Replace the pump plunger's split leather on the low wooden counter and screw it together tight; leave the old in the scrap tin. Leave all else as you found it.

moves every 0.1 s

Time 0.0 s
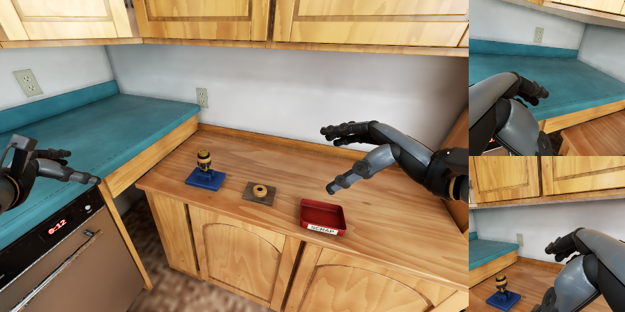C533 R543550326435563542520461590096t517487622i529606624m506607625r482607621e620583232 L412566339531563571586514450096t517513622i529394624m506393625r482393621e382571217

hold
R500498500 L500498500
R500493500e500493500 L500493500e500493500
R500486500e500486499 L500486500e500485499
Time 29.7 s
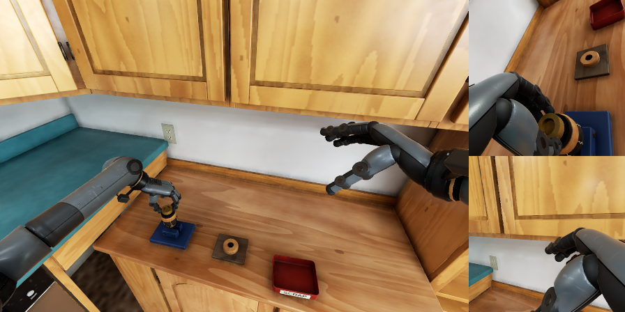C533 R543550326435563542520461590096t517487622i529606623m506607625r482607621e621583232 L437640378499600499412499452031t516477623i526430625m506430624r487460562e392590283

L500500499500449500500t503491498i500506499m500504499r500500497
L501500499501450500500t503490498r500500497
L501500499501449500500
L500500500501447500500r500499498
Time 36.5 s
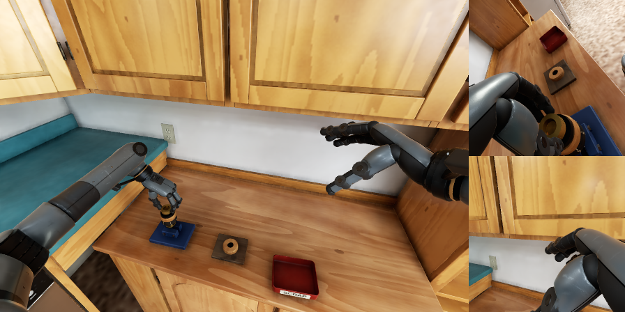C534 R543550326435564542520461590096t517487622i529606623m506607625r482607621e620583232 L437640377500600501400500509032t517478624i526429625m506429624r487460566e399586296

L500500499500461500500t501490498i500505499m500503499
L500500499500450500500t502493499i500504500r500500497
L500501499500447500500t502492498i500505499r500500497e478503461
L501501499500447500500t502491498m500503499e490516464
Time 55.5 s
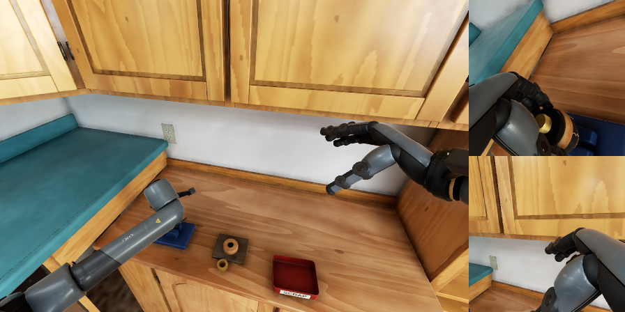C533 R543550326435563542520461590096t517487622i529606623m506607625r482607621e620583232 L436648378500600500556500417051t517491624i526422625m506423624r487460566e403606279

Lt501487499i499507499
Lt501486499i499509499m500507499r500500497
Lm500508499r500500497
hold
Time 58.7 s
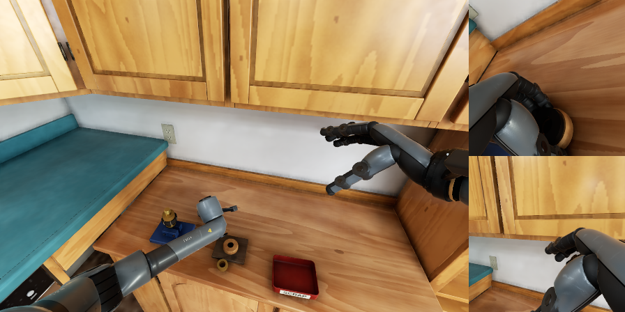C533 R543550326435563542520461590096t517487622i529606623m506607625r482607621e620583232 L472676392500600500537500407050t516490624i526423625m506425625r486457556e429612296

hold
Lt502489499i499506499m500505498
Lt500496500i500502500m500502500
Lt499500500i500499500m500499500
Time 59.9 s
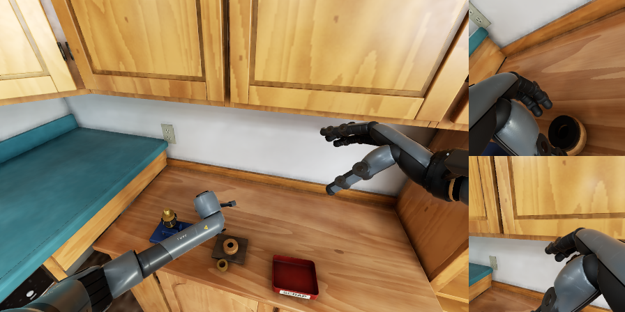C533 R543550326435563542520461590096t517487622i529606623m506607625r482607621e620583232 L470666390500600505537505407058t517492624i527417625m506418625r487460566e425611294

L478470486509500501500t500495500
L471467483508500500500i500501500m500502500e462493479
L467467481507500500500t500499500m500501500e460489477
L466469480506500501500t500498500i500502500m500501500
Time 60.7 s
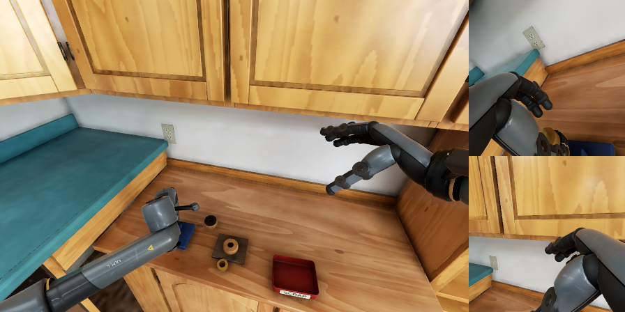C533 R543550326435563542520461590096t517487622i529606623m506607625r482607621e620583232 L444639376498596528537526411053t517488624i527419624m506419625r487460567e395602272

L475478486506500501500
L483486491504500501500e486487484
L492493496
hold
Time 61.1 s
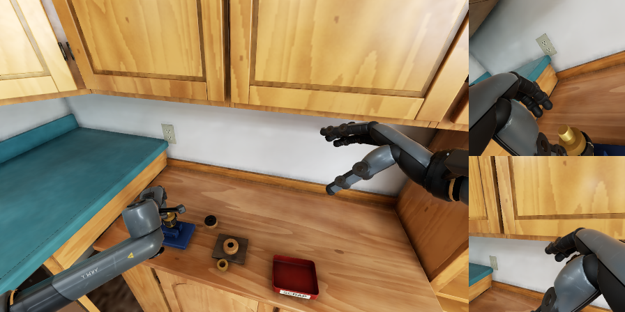C533 R543550326435563542520461590096t517487622i529606623m506607625r482607621e620583232 L437632372497594535536533413053t517488624i527418625m506419625r487460567e389597264

hold
hold
L499504504495499499500
L498508508489499499500
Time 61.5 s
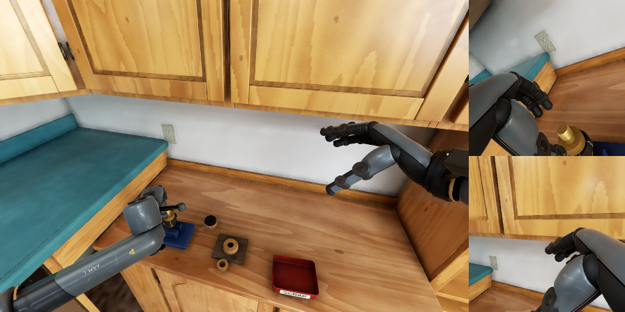C533 R543550326435563542520461590096t517487622i529606623m506607625r482607621e620583232 L436633373498596529537528412053t517488624i527418625m506419625r487460567e389597266

L499509511485500499500
L499510511484500499500
L499510510484500499500
L499511508485500499500
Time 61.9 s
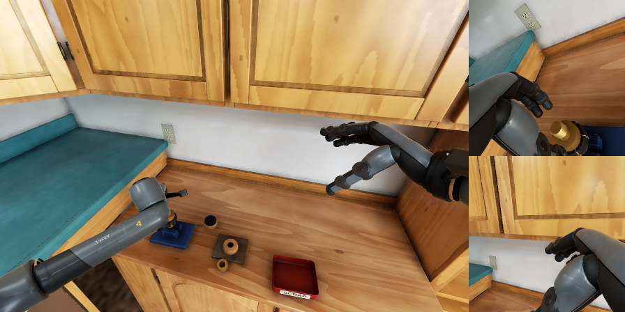C533 R543550326435563542520461590096t517487622i529606623m506607625r482607621e620583232 L436638377500600506537506407053t517488624i527418625m506419625r487460567e391596275

L500515506491500499500
L500519504497500500500
L500520501e503504501
L500517500t500497500i500503500m500503500e502503500
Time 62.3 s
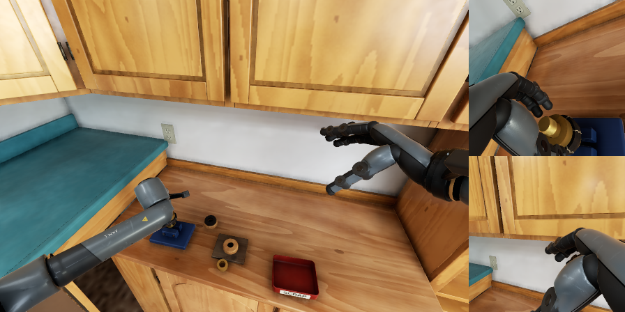C533 R543550326435563542520461590096t517487622i529606623m506607625r482607621e620583232 L436645378500600500537500407053t517488624i527418625m506419625r487460567e394597279

L500511499t500495500i500505500m500505500
Lm500505500
L500501500t500496500i500505500m500505500
Lt500496500i500505500m500505500
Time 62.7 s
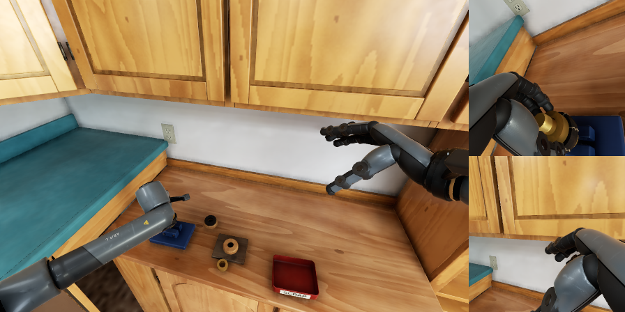C533 R543550326435563542520461590096t517487622i529606623m506607625r482607621e620583232 L436648378500600501538501407044t517484624i526423625m506424625r487460567e394598279

Lt500501500i500505500m500505500
L500500500i500505500m500505500
Li500501500m500505500
Li500499500m500505500
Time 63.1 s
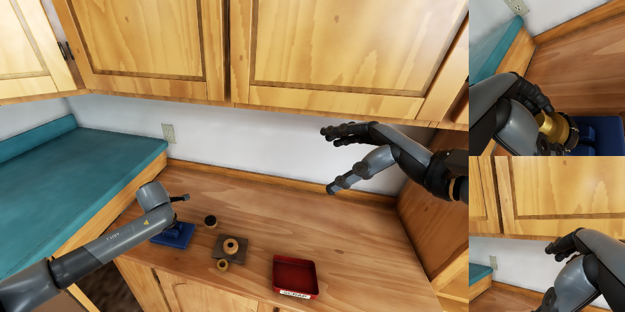C533 R543550326435563542520461590096t517487622i529606623m506607625r482607621e620583232 L436648378500600501538501407040t517485624i526428625m506430625r487460567e395598279

Lm500502500
Lt500494499i500503499m500501499r500500499
Lt500490499i500506499m500503499r500500497
Lt500491499
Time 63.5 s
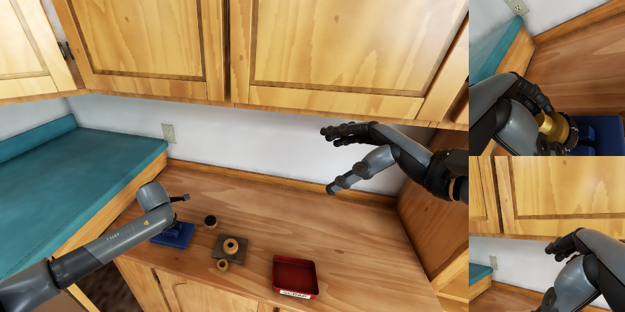C533 R543550326435563542520461590096t517487622i529606623m506607625r482607621e620583232 L436648378500600501538501407038t517484624i526428624m506431625r487459565e394598279

Lt500491499m500504499r500500497
Lt501491499m500505498r500500497
Lr500500497
Li500505499r500500497
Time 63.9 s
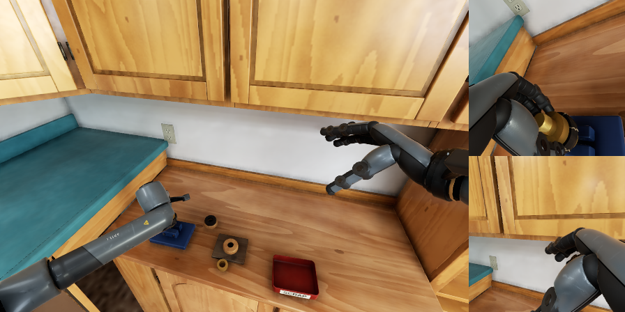C533 R543550326435563542520461590096t517487622i529606623m506607625r482607621e620583232 L436648378500600501538501407037t517483624i526429624m506431624r487459561e395598279

Lm500504499r500500497
L500495500
L500488500r500499497
L500479500
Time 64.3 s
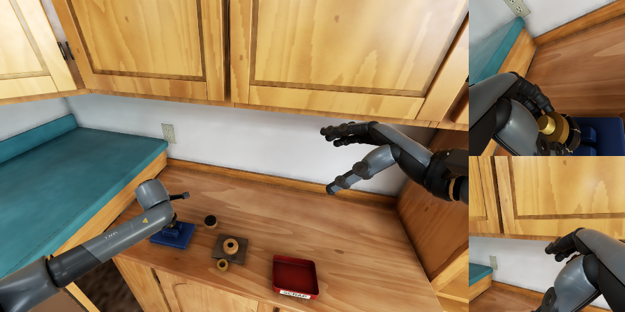C533 R543550326435563542520461590096t517487622i529606623m506607625r482607621e620583232 L436645378500600500538500407037t517484624i526429624m506431624r487459558e394597279

L500471500
L504471500500501500500t501490499r500499499
L512477502500504500500t501489498i500505499m500505498
L524490504499506500500t501487498i500506499
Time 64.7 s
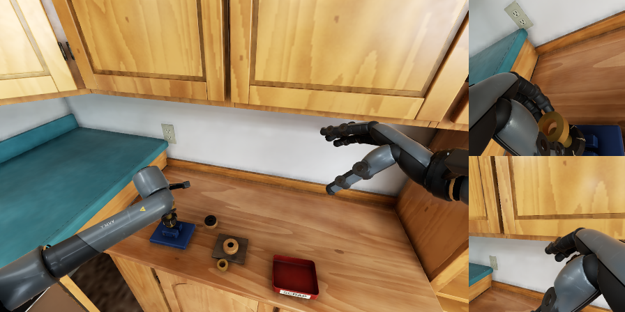C533 R543550326435563542520461590096t517487622i529606623m506607625r482607621e620583232 L440634379500600501534501406037t517483623i526429624m506431624r486458556e393594281

L536503507499506500500m500506498r500499500
L543514508500505500500e521510520
L545519509501505500500i499507499
L545521508500505500500
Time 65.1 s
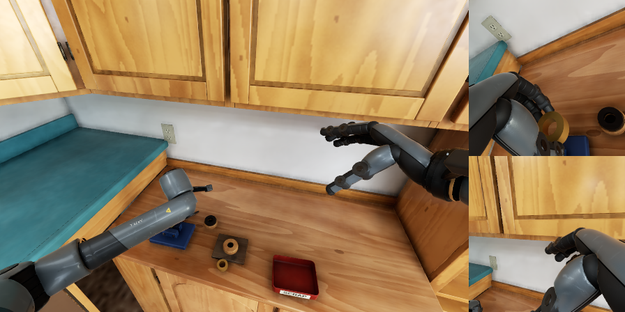C533 R543550326435563542520461590096t517487622i529606623m506607625r482607621e620583232 L456640382500600500527500404037t517483623i526429624m506431624r486457557e402598289

L544521508500505500500
L544521508501505500500
L544522508501506499500
L544523508500506499500
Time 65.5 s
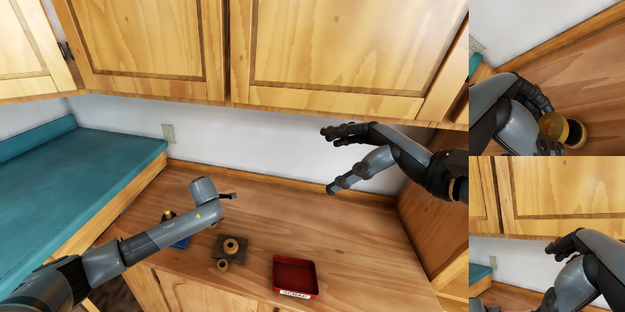C533 R543550326435564542520461590096t517487622i529606623m506607625r482607621e620583232 L477651386500600500518500402037t517483623i526429625m506431624r486457557e416604296

L542524508500505500500
L539528507501505500500e531506511
L536533506501505499500e529505508
L528535505500506499500e525505505
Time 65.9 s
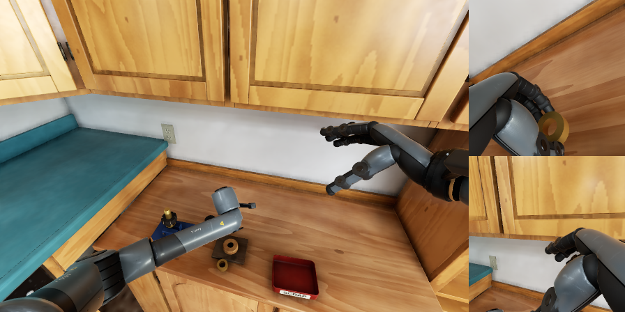C533 R543550326435564542520461590096t517487622i529606623m506607625r482607621e620583232 L494664389500600500510500401037t517483623i526429625m506431624r486457557e430607301

L517534503500506500500e519505501
L507528501501504500500e511505499
L502519500501502499500
L500510500
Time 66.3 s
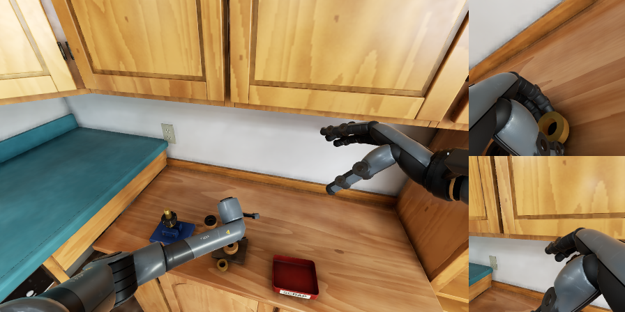C533 R543550326435563542520461590096t517487622i529606623m506607625r482607621e620583232 L498675389500600500505500400037t517483623i526429625m506431624r486457557e436609301

L499503500
hold
hold
Lt501493499i500503499m500503499
Lt500499500i500501500m500501500
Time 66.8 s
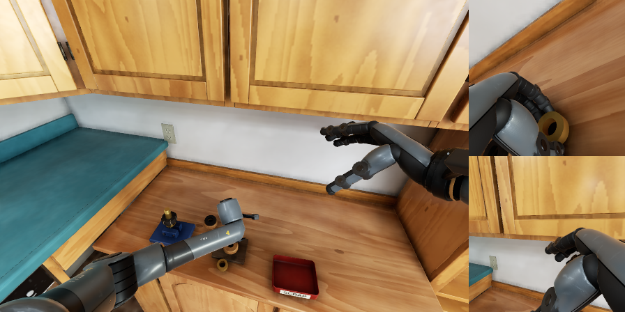C533 R543550326435563542520461590096t517487622i529606623m506607625r482607621e620583232 L498675389500600500505500400037t517483623i526429625m506431624r486457557e436609301

L500498500t500501500i500499500m500499500
L500497500t500502500i500498500m500498500
L500491500t500502500i500498500m500497500
L498485499t500499500i500500499m500500499
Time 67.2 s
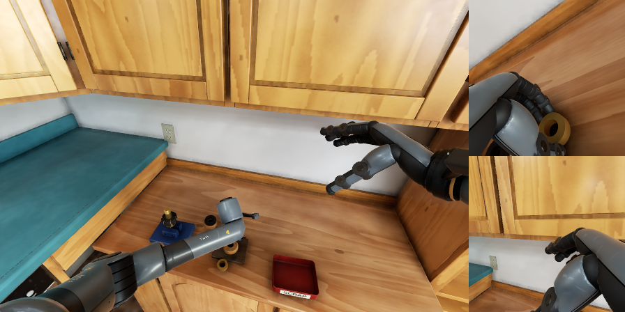C533 R543550326435563542520461590096t517487622i529606623m506607625r482607621e620583232 L498674390500600501505500400041t516486624i526427625m506429625r486457557e436609301

L490478496503500500500t500504500i501494500m500493500r500501502
L479473492507500501500t500509500i501488500m500486500r500501505
L466471489507500501500t500511500i501486500m500484500r500501505
L458471487506500500500t500506500i501491500r500501505
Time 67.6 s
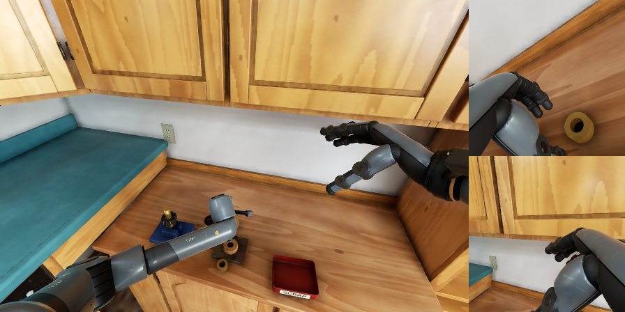C533 R543550326435563542520461590096t517487622i529606623m506607625r482607621e620583232 L489662387499600508505508400060t516493624i527416625m506417624r487458561e423608297

L454472486506500500500m500495500r500501505e452487480
L453473485506500501500r500501504
L452474485506500501500r500501503
L452474486506500500500
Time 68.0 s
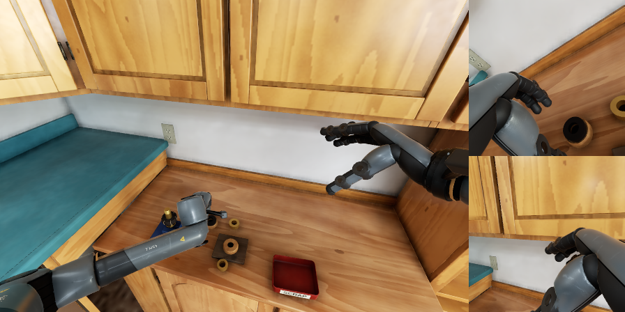C533 R543550326435563542520461590096t517487622i529606623m506607625r482607621e620583232 L471652382499599517505517402066t516495624i527412625m506412624r487459565e403601287

L453474486507500500500
L453474486507500501500e463470470
L453475486507500501500e466466470
L456476487507500501500
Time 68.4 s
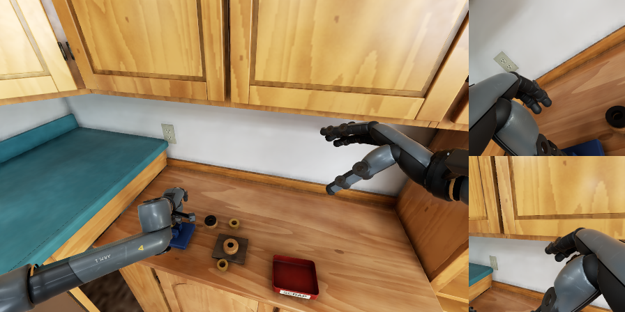C533 R543550326435563542520461590096t517487622i529606623m506607625r482607621e620583232 L448638376498596529505529404066t516495624i527412625m506412624r487460566e387589274

L465481489505500500500
L476486493503500500500
L488493497
hold
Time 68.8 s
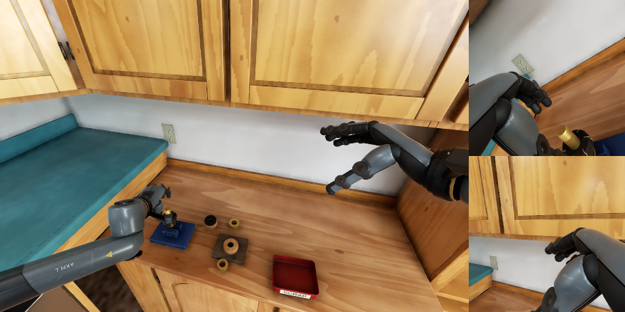C533 R543550326435563542520461590096t517487622i529606623m506607625r482607621e621583232 L437632373498594534504534406066t516495624i527412625m506412624r487460566e381580265

hold
hold
L499505505494499500500
L498509510487499500500
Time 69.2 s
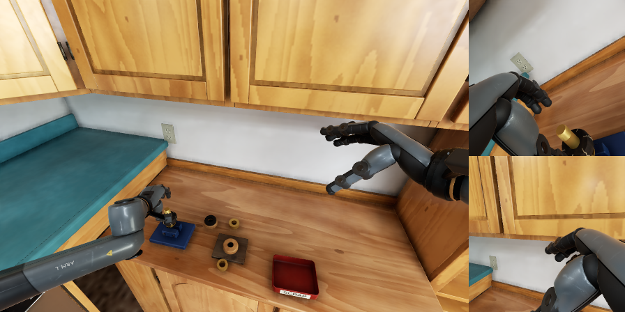C533 R543550326435563542520461590096t517487622i529606623m506607625r482607621e620583232 L437632373498594533504533406066t516495624i527412625m506412624r487460566e381580267

L498510513483500500500
L498511512482500499500
L499512510484500499500
L500514508488500499500e509499521
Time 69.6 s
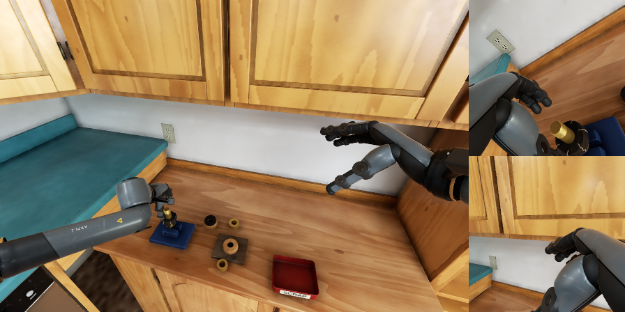C534 R543550326435563542520461590096t517487622i529606623m506607625r482607621e620583232 L436638377499600506505506400066t516495624i527412625m506412624r487460566e383575278

L500521504493500500500
L500527501
L500528499
L500523499t500497500i500503500m500503500
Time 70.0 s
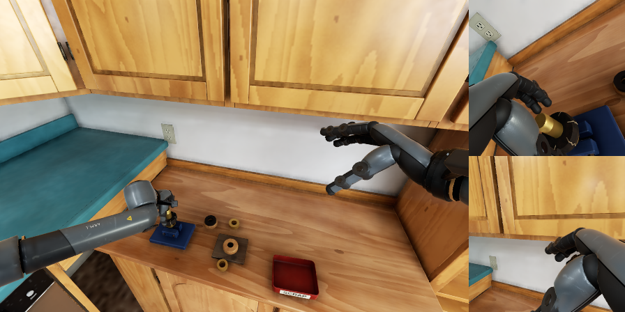C533 R543550326435563542520461590096t517487622i529606623m506607625r482607621e620583232 L436649378499600500505500400066t516495624i527412625m506412624r487460566e386580281

L500513500t500495500i499505500m500505500
L500505500i499505500m500505500
Lt500495500i500505500m500505500
Lt500496500i500505500m500505500
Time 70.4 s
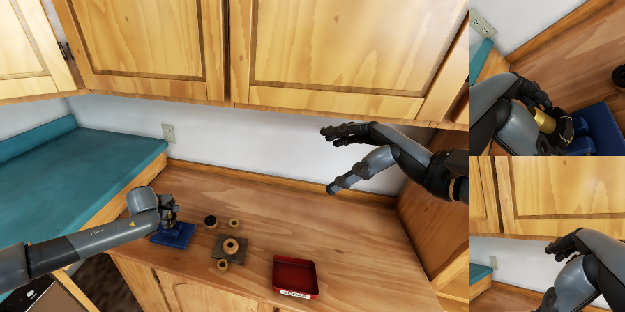C533 R543550326435563542520461590096t517487622i529606623m506607625r482607621e620583232 L436652378499600500505500400056t516490624i527418625m506417624r487460566e387583281

Lt500496500i500505500m500505500
Lt500501500i500501500m500505500
Li500499500m500505500
Li500499500m500502500
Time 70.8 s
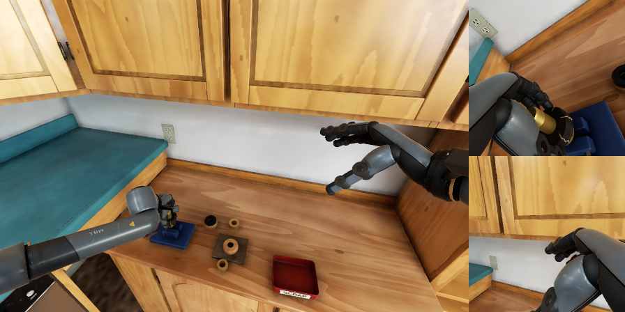C533 R543550326435563542520461590096t517487622i529606623m506607625r482607621e620583232 L436652378499600500505500400053t516490624i527420625m506423625r487460566e387583281

Lt501493500i500503500
Lt501488499i500506500m500502499r500500497
Lt501484499i499507500m500505499
Lt501487498r500500497
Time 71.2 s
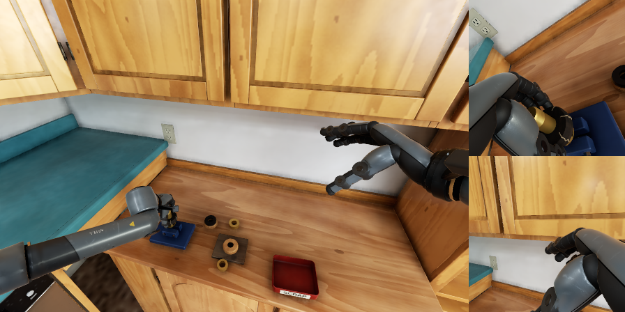C533 R543550326435563542520461590096t517487622i529606623m506607625r482607621e620583232 L436652378499600500505500400050t517487624i527420625m506422625r487460564e387583281

Lt501486499i499508499m500508499r500500497
Lr500500497
Lm500507498r500500497
L500499500
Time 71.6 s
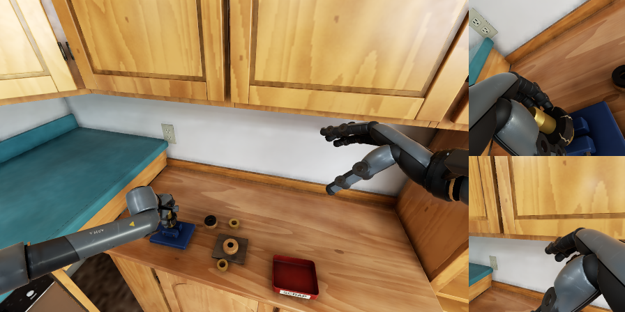C533 R543550326435563542520461590096t517487622i529606623m506607625r482607621e620583232 L436652378499600500505500400049t516488624i526421625m506423625r487460561e387583281

L500494500r500499497
L500488500
L500479499
L500472499r500499498
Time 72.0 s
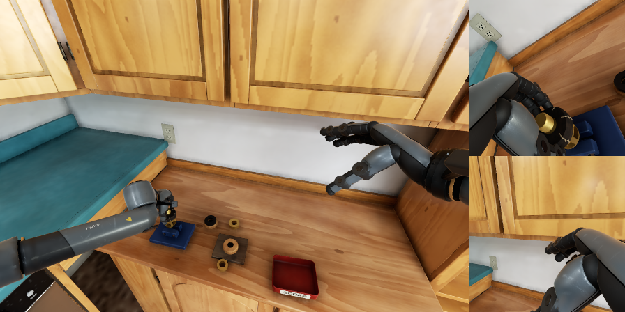C533 R543550326435563542520461590096t517487622i529606623m506607625r482607621e620583232 L436645378499600500505500400049t516488624i526421625m506423624r487459558e386580281

L500472500
L501475500500501500500
L506478498502507499500
L512481494503513499500
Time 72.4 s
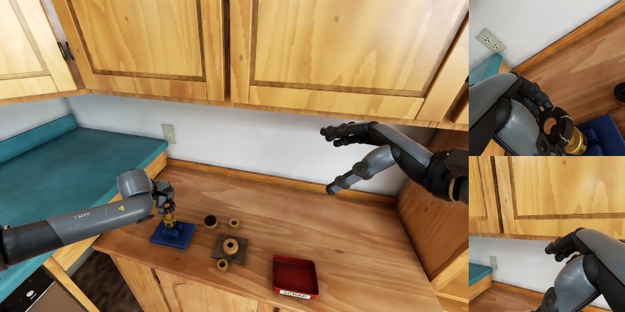C533 R543550326435563542520461590096t517487622i529606623m506607625r482607621e620583232 L438635377500600502498502400049t516488624i526421625m506423624r487458556e383572280

L525489488504515499500e495488495
L537497483505516499500
L544504481504515499500
L546508480503513499500
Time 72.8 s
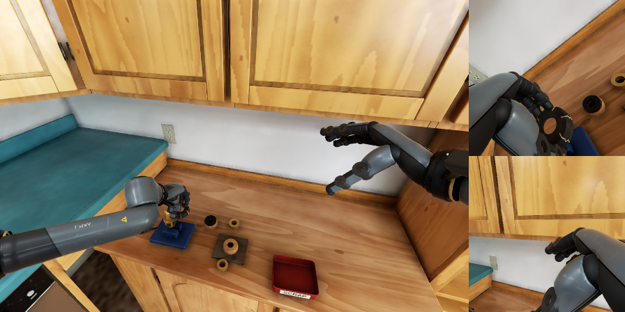C533 R543550326435563542520461590096t517487622i529606623m506607625r482607621e620583232 L454635371502600508475509403049t516488624i526421625m506423624r487458556e383572280

L547510480504513499500
L546511480505515499500
L546511479504516498500
L546511479504516498500e512521505
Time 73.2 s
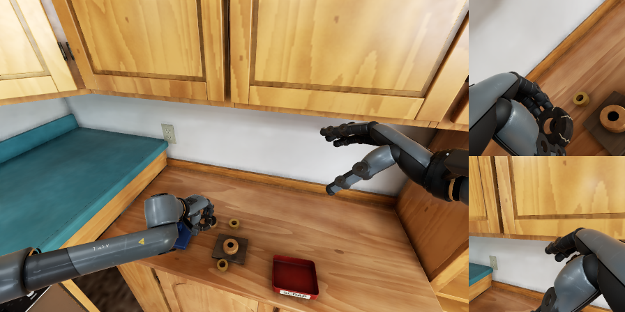C533 R543550326435563542520461590096t517487622i529606623m506607625r482607621e620583232 L474639362506599514455515412049t516488624i526421625m506423624r487458556e387583281

L546512479504516499500e513521506
L546512480505515499500e515522507
L546511480504515498500e517522507
L546511480504516498500e518521507
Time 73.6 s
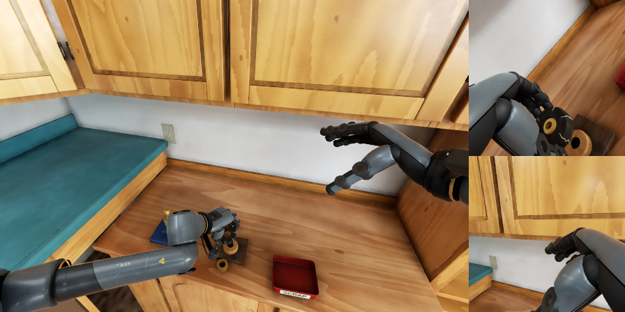C533 R543550326435563542520461590096t517487622i529606623m506607625r482607621e620583232 L492644354510598518438520424049t516488624i526421625m506423624r487458556e394592284

L546511480505516499500e520520508
L545512480504515499500e521519509
L545511479504515499500t500485498m500506499r500499500e523517510
L545512480504515499500
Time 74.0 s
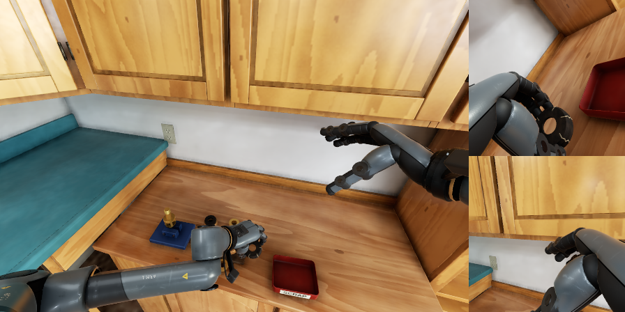C533 R543550326435564542520461590096t517487622i529606623m506607625r482607621e620583232 L515650345516596522421526444049t516488624i526421625m506423625r486457556e403601288

L546511480504516498500
L545511480504516498500
L544511480504515499500
L542511481504514499500
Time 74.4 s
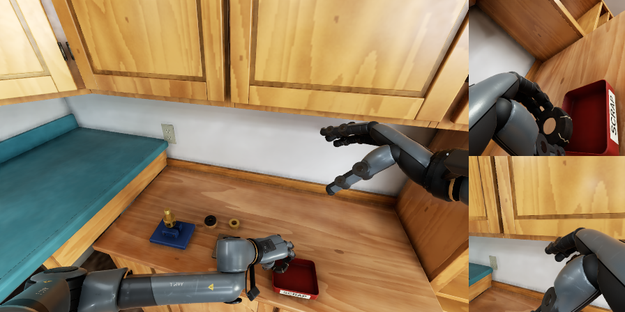C533 R543550326435564542520461590096t517487622i529606623m506607625r482607621e620583232 L533654337522595523412530463049t515488623i526421625m506423625r486457556e415607293

L533508486503511499500
L522505491502508499500
L511502495501504499500
hold
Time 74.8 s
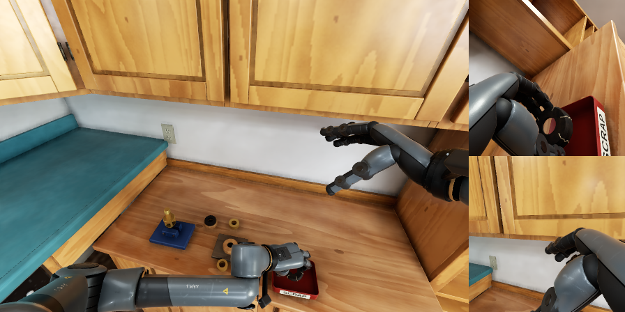C533 R543550326435563542520461590096t517487622i529606623m506607625r482607621e620583232 L544657333526594524408532476049t515488623i526421625m506423625r486457556e423609296

hold
L499500500t502486499
L500501500499500501500
L503505503496500505500
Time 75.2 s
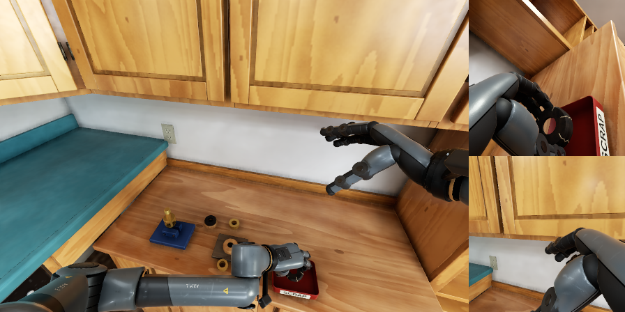C533 R543550326435563542520461590096t517487622i529606623m506607625r482607621e620583232 L544657333525594522408530475049t516488624i526421625m506423625r486457556e423609296

L505510506492500509500
L507512507490500512500
L507513507489500513500e524477531
L506513506489500512500e526478527
